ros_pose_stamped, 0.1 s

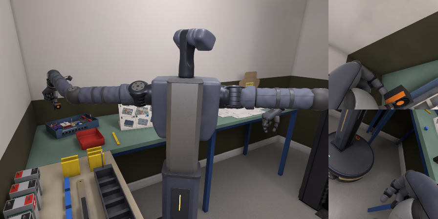R 286 -507 90, 3 -12 -99, -15 98 -12, 18, tips 15 24 124, 15 70 125, 7 44 73, -10 40 66, -21 39 60. L 292 876 188, -4 -1 -100, -53 -85 3, 6, tips 15 -33 124, 16 -64 125, 7 -45 63, -10 -43 55, -22 -42 51. Base. Camera -822 -13 547, 94 12 -31, 13 -99 1
right_pose: {position: {x: 0.2862, y: -0.5074, z: 0.0901}, orientation: {x: -0.077, y: 0.995, z: -0.062, w: 0.009}}
right_gripper: {position: 0.0182}
right_thumb: {thumb_x: 0.0155, thumb_y: 0.0237, thumb_z: 0.1241}
right_index: {index_x: 0.0149, index_y: 0.0700, index_z: 0.1253}
right_middle: {middle_x: 0.0066, middle_y: 0.0437, middle_z: 0.0735}
right_ring: {ring_x: -0.0097, ring_y: 0.0399, ring_z: 0.0662}
right_little: {little_x: -0.0210, little_y: 0.0394, little_z: 0.0599}
left_pose: {position: {x: 0.2917, y: 0.8755, z: 0.1883}, orientation: {x: 0.961, y: -0.276, z: -0.016, w: 0.010}}
left_gripper: {position: 0.0059}
left_thumb: {thumb_x: 0.0154, thumb_y: -0.0334, thumb_z: 0.1243}
left_index: {index_x: 0.0157, index_y: -0.0641, index_z: 0.1250}
left_middle: {middle_x: 0.0065, middle_y: -0.0446, middle_z: 0.0629}
left_ring: {ring_x: -0.0100, ring_y: -0.0433, ring_z: 0.0554}
left_little: {little_x: -0.0220, little_y: -0.0417, little_z: 0.0505}
base: {forward: 0.0000, left: 0.0000, turn_left: 0.000}

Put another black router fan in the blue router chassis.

right_pose: {position: {x: 0.2863, y: -0.5078, z: 0.0900}, orientation: {x: -0.077, y: 0.995, z: -0.062, w: 0.009}}
right_gripper: {position: 0.0183}
right_thumb: {thumb_x: 0.0156, thumb_y: 0.0245, thumb_z: 0.1241}
right_index: {index_x: 0.0152, index_y: 0.0691, index_z: 0.1253}
right_middle: {middle_x: 0.0066, middle_y: 0.0440, middle_z: 0.0729}
right_ring: {ring_x: -0.0097, ring_y: 0.0399, ring_z: 0.0661}
right_little: {little_x: -0.0217, little_y: 0.0395, little_z: 0.0594}
left_pose: {position: {x: 0.2918, y: 0.8757, z: 0.1444}, orientation: {x: 0.961, y: -0.276, z: -0.015, w: 0.009}}
left_gripper: {position: 0.0000}
left_thumb: {thumb_x: 0.0162, thumb_y: -0.0420, thumb_z: 0.1221}
left_index: {index_x: 0.0165, index_y: -0.0562, index_z: 0.1232}
left_middle: {middle_x: 0.0065, middle_y: -0.0449, middle_z: 0.0635}
left_ring: {ring_x: -0.0101, ring_y: -0.0436, ring_z: 0.0553}
left_little: {little_x: -0.0216, little_y: -0.0418, little_z: 0.0505}
